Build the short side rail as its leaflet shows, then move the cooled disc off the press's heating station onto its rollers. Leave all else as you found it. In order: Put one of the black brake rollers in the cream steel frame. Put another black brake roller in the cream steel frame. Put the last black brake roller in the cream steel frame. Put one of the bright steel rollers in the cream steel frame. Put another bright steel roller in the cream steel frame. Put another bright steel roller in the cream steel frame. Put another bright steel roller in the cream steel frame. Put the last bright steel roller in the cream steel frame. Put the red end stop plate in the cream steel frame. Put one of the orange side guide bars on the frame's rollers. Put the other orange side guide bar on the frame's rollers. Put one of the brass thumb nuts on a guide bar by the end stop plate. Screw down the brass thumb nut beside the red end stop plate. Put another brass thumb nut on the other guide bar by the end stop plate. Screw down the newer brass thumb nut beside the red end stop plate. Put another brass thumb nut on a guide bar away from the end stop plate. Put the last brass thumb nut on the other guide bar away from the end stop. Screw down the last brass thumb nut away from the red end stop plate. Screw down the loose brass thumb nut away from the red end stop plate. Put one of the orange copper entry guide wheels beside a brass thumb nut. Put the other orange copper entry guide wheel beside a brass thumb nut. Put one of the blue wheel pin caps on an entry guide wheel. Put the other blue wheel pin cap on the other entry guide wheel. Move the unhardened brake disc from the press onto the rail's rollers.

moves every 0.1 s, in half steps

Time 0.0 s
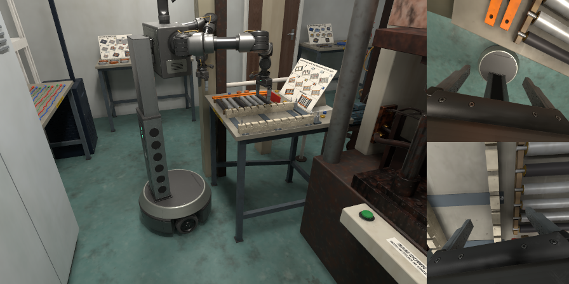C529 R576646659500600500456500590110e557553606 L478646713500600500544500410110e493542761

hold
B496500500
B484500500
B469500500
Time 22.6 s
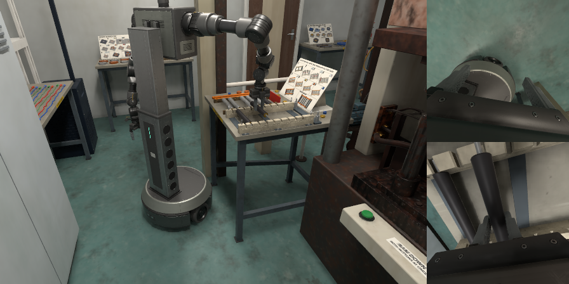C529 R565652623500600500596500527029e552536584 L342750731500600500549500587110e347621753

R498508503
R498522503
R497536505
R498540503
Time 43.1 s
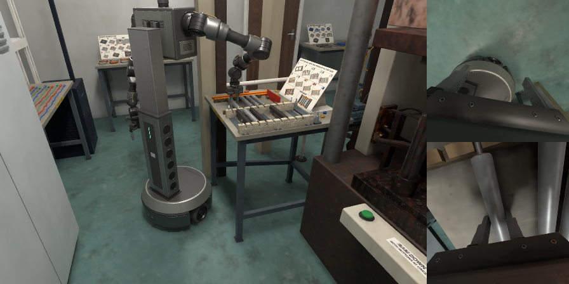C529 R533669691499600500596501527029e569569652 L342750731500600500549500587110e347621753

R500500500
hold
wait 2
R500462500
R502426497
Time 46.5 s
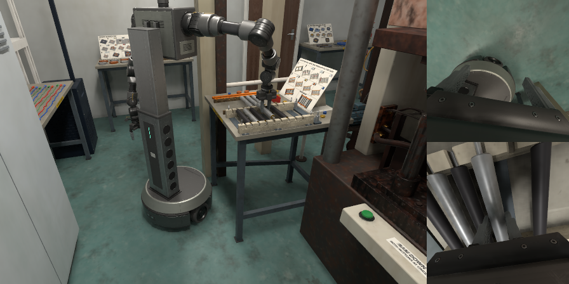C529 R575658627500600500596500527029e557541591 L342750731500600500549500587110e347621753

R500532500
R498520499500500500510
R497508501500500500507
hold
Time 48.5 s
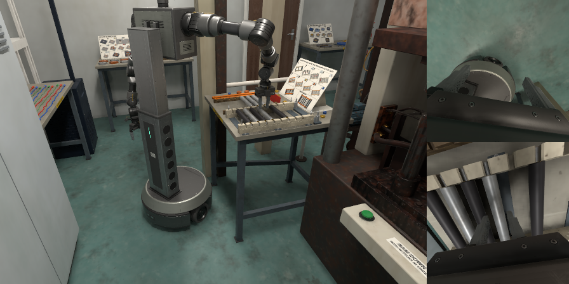C529 R573653635500600500596500527036e558541592 L341750731500600500549500587110e347621753

R474496603e539522563
R472500602e542522574
R472498602
R469500600
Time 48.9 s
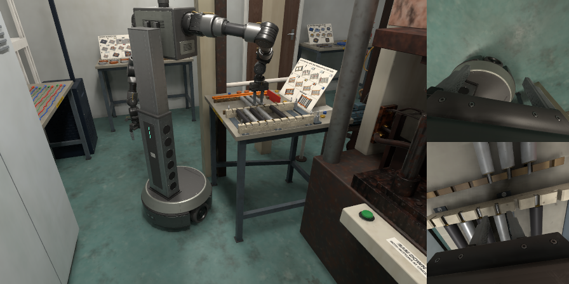C529 R567652656500600500596500527036e566546606 L342750731500600500549500587110e347621753

R470500601
R472500602
R472500602
R472500602
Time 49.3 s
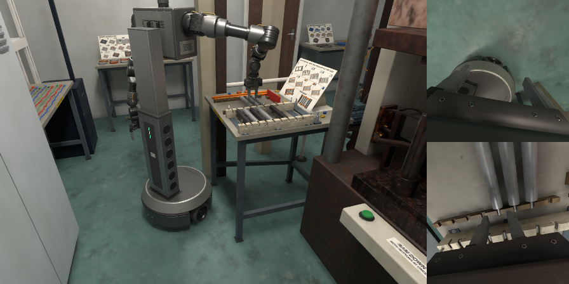C529 R561652677500600500596500527036e572551625 L342750731500600500549500587110e347621753

R472502599
R474510591
R476516578e502516586
R486514546
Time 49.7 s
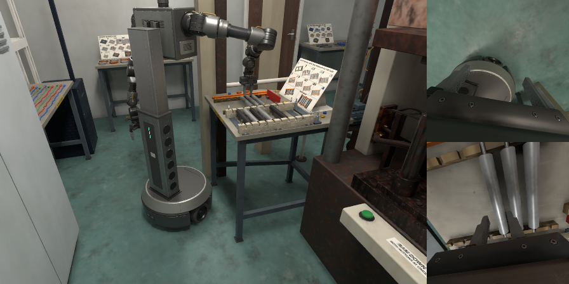C529 R555654695500600500596500527036e573556645 L342750731500600500549500587110e347621753

R496504517
hold
hold
hold
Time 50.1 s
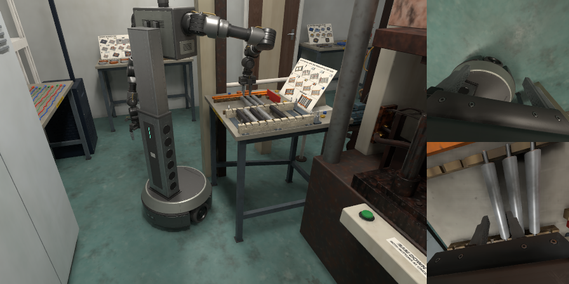C529 R555654697500600500596500527036e573556648 L342750731500600500549500587110e347621753

R502524501
R503548499
R501564498
R501564498
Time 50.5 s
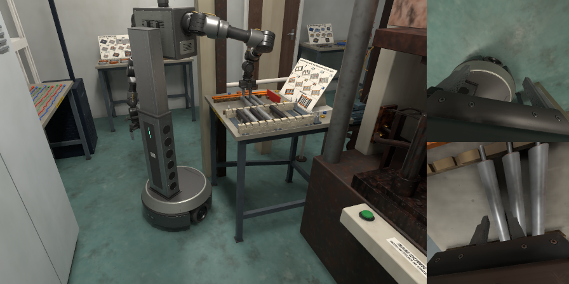C529 R555663698500600500596500527036e572560649 L342750731500600500549500587110e347621753

R501548498
R500526500
R499510502
hold
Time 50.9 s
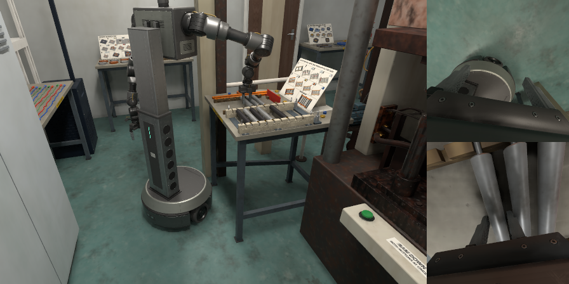C529 R555670697500600500596500527036e571565650 L342750731500600500549500587110e347621753

hold
R500500500500498500485
hold
R500500500500500500500
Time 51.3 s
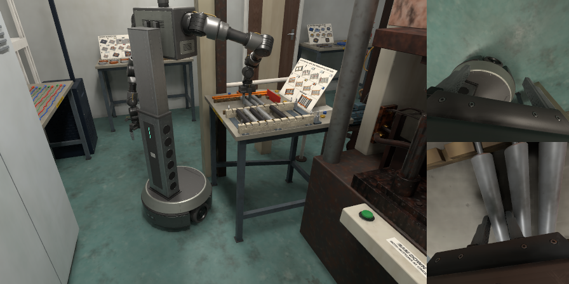C529 R555670697500600500596500528029e571565650 L342750731500600500549500587110e347621753

hold
hold
hold
R500462500
R502428497
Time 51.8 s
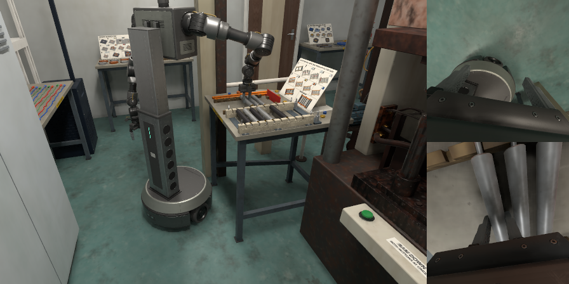C529 R555665697500600500596500527029e571564649 L342750731500600500549500587110e347621753

R511414481
R519428455
R532452428500500500490
R543478408
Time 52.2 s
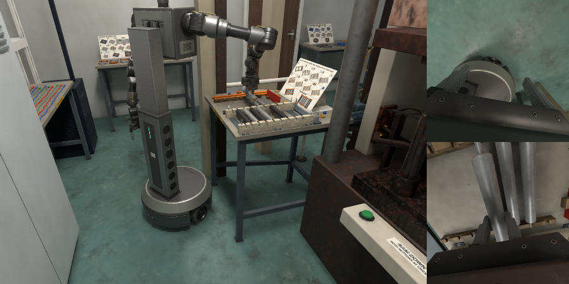C529 R560653687500600500596500527029e573554638 L342750731500600500549500587110e347621753

R546494401
R546498401
R546498401
R544498399
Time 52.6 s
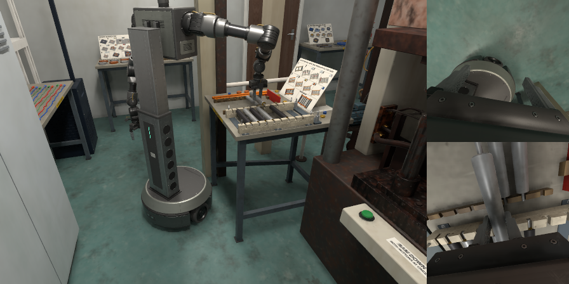C529 R570653666500600500596500528029e570550618 L342750731500600500549500587110e347621753

R544498399
R546498401
R546498401
R546496401
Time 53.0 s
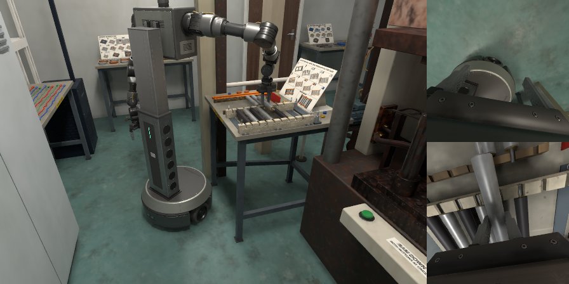C529 R580653645500600500596500528029e564545602 L342750731500600500549500587110e347621753

R544496399
R542496405
R527498439
R510498478
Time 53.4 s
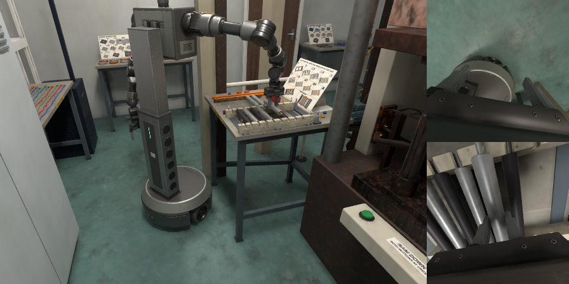C529 R587653630500600500596500528029e559541594 L342750731500600500549500587110e347621753

R500498500498500499500
hold
hold
R496512502
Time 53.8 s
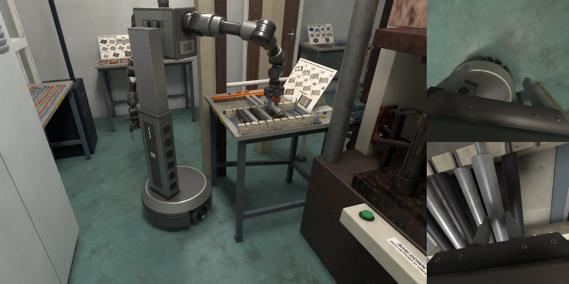C529 R587653630500600500596500527029e559541594 L342750731500600500549500587110e347621753

R496530502500502500500
R496540502
R499540502
R497530501
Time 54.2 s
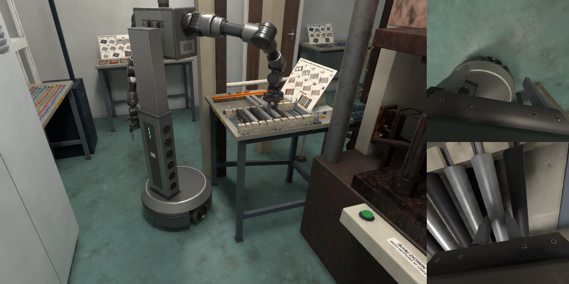C529 R586662630500600500596500527029e561545597 L342750731500600500549500587110e347621753

R499520502500500500510
R497508501500500500507
hold
R500498500
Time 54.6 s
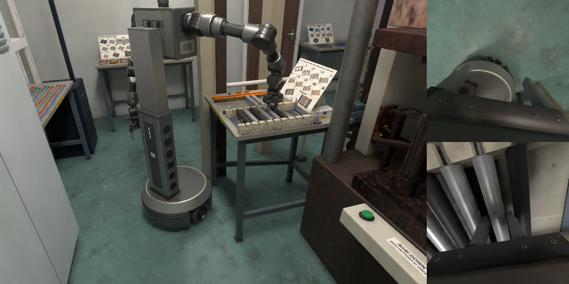C529 R586663630500600500596500527036e562546599 L342750731500600500549500587110e347621753

hold
hold
hold
R498466503
R497436512
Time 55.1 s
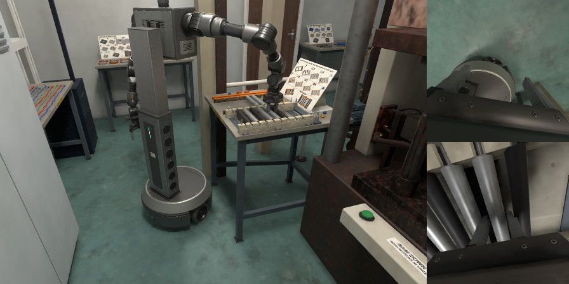C529 R586661631500600500596500527036e562545598 L342750731500600500549500587110e347621753

R489438541
R478462572
R474484596e527508545
R475496601e531512557
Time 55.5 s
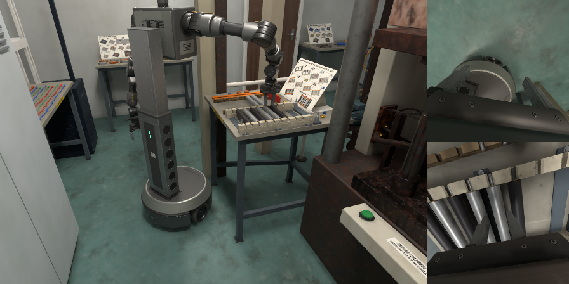C529 R582652643500600500596500527036e563544600 L341750731500600500549500587110e347621753

R475498604e533514566
R470500601e531518572
R469498600502500501500
R470498601
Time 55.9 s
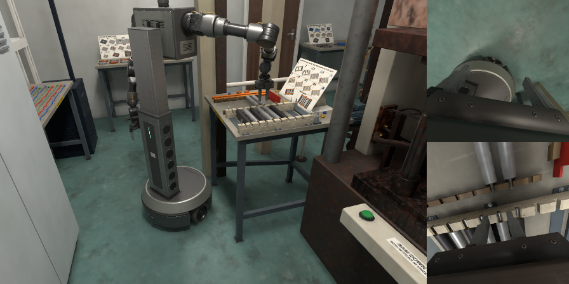C529 R576652664500600500596500527036e569547615 L342750731500600500549500587110e347621753

R472500602
R473500600
R472500602
R474500599
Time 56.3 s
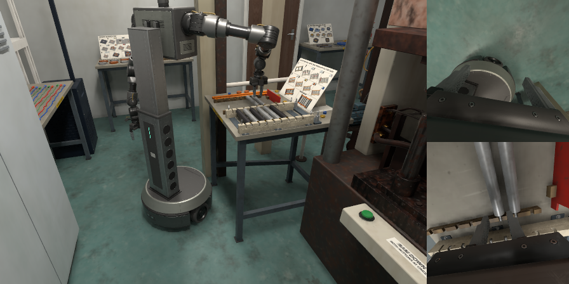C529 R571652685500600500596500527036e573551632 L342750731500600500549500587110e347621753

R474508591
R478516579
R485514548e500508550
hold
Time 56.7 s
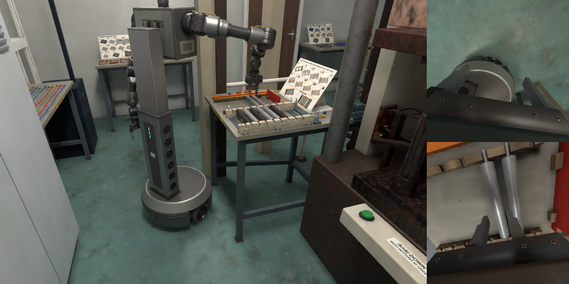C529 R566654701500600500596500527036e573555648 L342750731500600500549500587110e347621753

hold
hold
R500500500
R501504503
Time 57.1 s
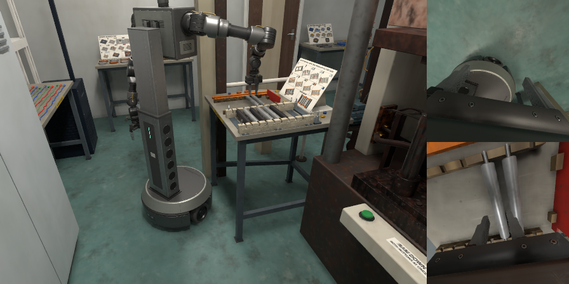C529 R566654701500600500596500527036e573555648 L342750731500600500549500587110e348621752

R502524501
R501546498
R501562498
R500566500
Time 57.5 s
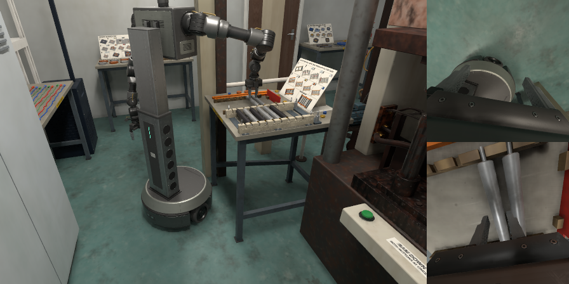C529 R566662701500600500596500527036e572559650 L342750731500600500549500587110e347621752

R500548500
R500526500
R500510500
hold
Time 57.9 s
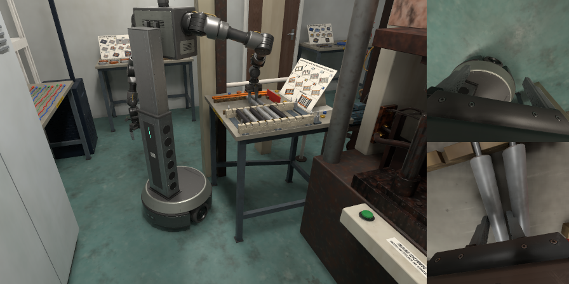C529 R566669701500600500596500527036e571563652 L342750731500600500549500587110e347621752

hold
R500500500500500500485
hold
hold
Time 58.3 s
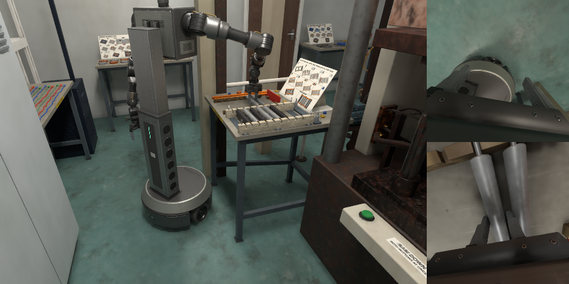C529 R566670701500600500596500527029e571563652 L342750731500600500549500587110e347621752

hold
hold
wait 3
R500462500
R503426495
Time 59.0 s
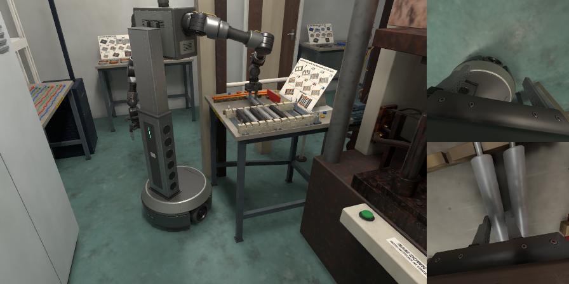C529 R566665701500600500596500527029e571562651 L342750731500600500549500587110e347621752

R515414478
R528426456
R543454430
R556480414
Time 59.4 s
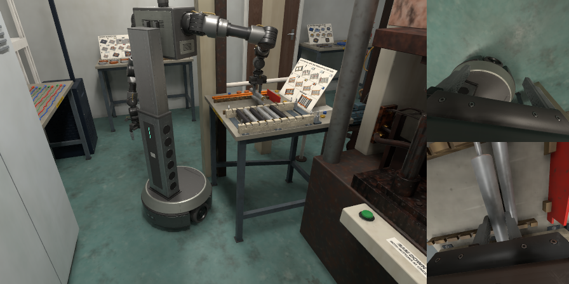C529 R573653690500600500596500527029e574553640 L342750731500600500549500587110e347621752

R561496406
R562498405
R560498405
R561498403498500499500
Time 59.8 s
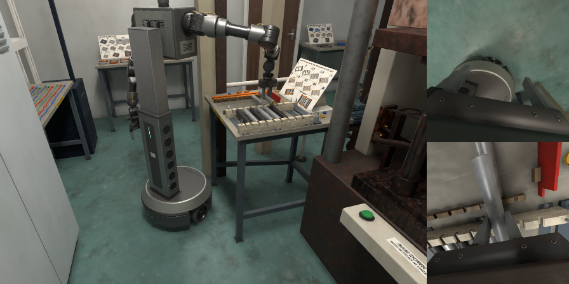C529 R586653671499600500596500527029e572550624 L342750731500600500549500587110e347621752

R561498403
R561496406
R562496405
R561498406e491488470
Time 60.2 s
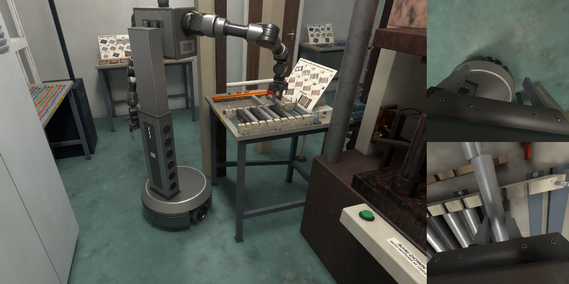C529 R599653651499600500596501527029e569547613 L342750731500600500549500587110e347621752

R560498405e491490474
R556496414e496492485
R535496444e495500489
R515496478e498500496
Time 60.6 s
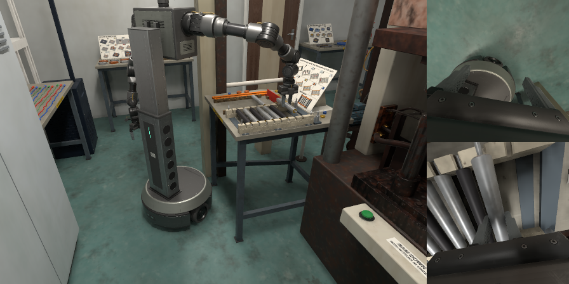C529 R609653636500600500596500527029e567546610 L342750731500600500549500587110e347621753

hold
hold
hold
hold
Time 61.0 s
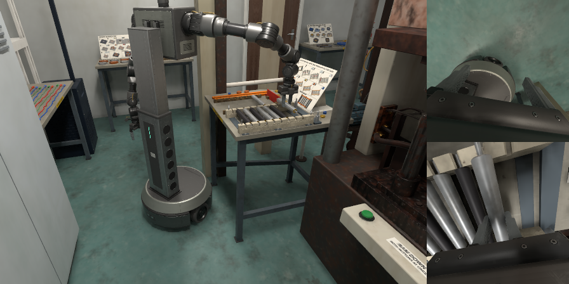C529 R609653636500600500596500527029e567546610 L342750731500600500549500587110e347621753

R497514501
R494532501
R496542502
R499540502
